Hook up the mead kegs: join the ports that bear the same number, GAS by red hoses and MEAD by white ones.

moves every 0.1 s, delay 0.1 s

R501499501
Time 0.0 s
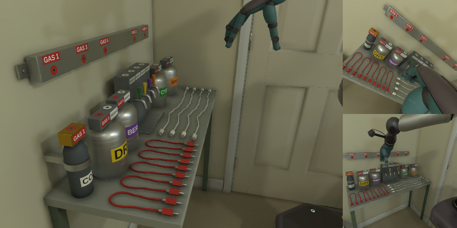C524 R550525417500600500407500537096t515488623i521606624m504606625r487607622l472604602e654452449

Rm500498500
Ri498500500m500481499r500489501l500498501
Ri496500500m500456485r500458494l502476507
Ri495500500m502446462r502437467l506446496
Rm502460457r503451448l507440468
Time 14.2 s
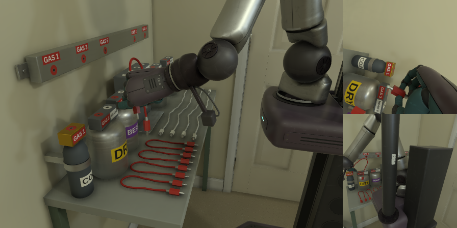C524 R474557396464555575410499457003t518534606i518558608m506545562r490543556l478542551e558457410

R445492549518520505500
R444492548518520505500
R447493546517519505500
R456494539514516504500
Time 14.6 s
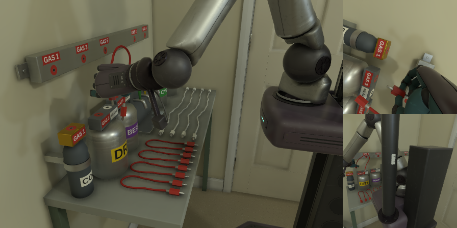C524 R457553411480538590402501478003t518534606i518558608m506545562r490543556l478542551e545464406

R467495531511512503500
R480496520507507502500
hold
Rt503520487i504482489
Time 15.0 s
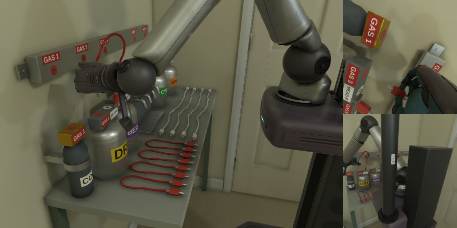C524 R447552421491527596400500491003t518534606i518558608m506545562r490543556l478542551e535472404

Rt502516490i503485492m500501499r499501499
Rt501511493i502489495l500501499
Rt501510494i502491496
hold
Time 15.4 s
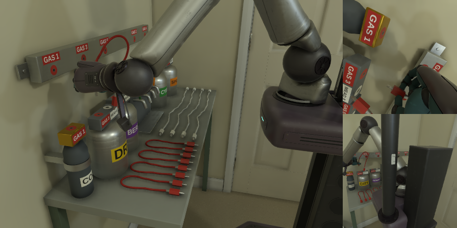C524 R447552421492526596400500491003t519534606i518559608m506546562r490544555l478543550e535472404

Ri502490495m500500501l500499501
hold
hold
hold
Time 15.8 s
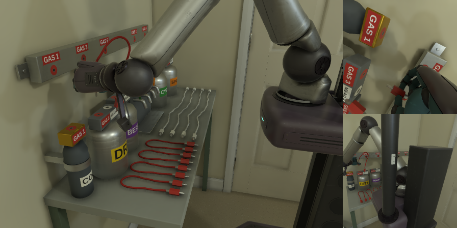C524 R447552421491526596400500491004t519534606i519559608m506546562r489544555l478542551e535472404

hold
hold
hold
hold
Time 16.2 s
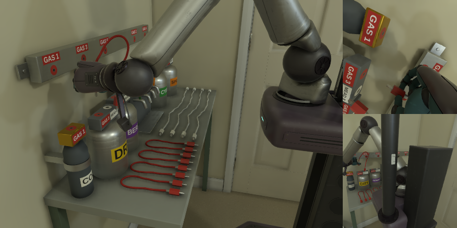C524 R447552421491526596400500491004t519534606i519559608m506546562r489544555l477542551e535472404

hold
hold
hold
hold
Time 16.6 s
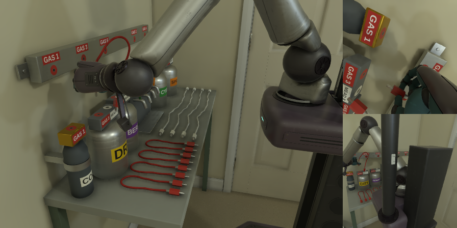C524 R447552421491526596400500491004t519534606i519559608m506546562r489544555l477542551e535472404

hold
hold
hold
hold
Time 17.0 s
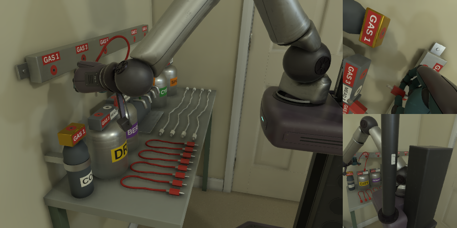C524 R447552421491526596400500491004t519534606i519559608m506546562r489544555l477542551e535472404

R501506501
R501514501
R501522501
R501526501
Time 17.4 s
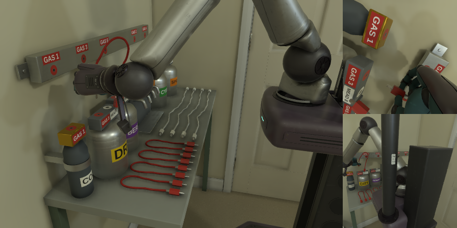C524 R447554421491526596400500491004t519534606i519559608m506546562r489544555l477542551e534473404

R501526502
R501523502
R501517501
R501511501t500509495r500499501
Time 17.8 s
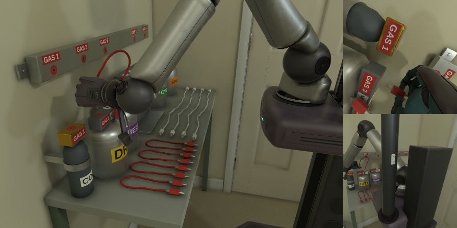C524 R446562422491526596400500491004t519534606i519559608m506546562r489544555l477542551e530477402

R501506501
hold
hold
hold
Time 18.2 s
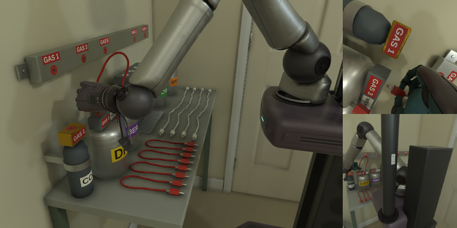C524 R446564422491526596400500491004t519533606i519559608m506546562r490543556l478542551e528479401

R502500501
R502501500
R502502500
R502503500
R502503501
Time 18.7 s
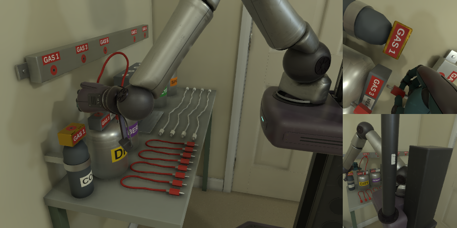C524 R447565422491526596400500491004t519533606i519559608m506546562r490543556l478542551e528479401

R502504501
R501504501
R501504501
hold
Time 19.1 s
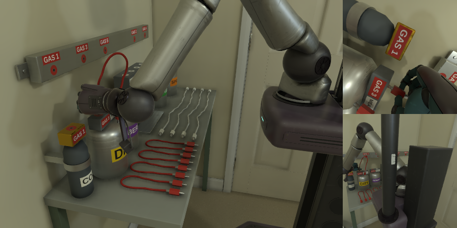C524 R447566422491526596400500491004t519533606i519559608m506546562r490543556l478542551e528480401

hold
Rt500512494i502487493
Rt501514492i503485491
Rt501516491i503483490
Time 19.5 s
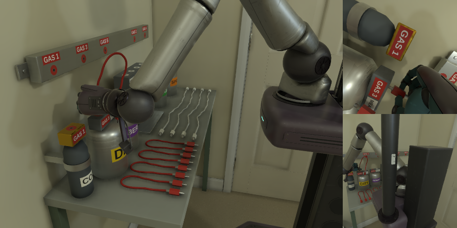C524 R447567422491526596400500491004t518534606i518559608m506546562r490543556l478542551e527481401

Rt502518489i504482489
Rt502520487i504480487
R502501500t504525483i506476482
R503502500t504526482i506475481
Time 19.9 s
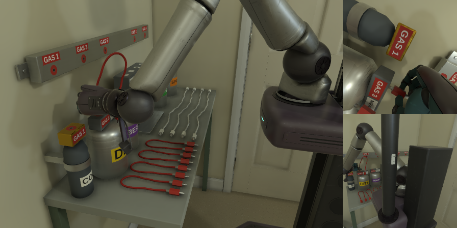C524 R446567422491526596400500491003t518534605i519559608m506546562r490543556l478542551e527481401

R503504499t504527482i506474481
R504506499
R505508499i506473480
R506511500
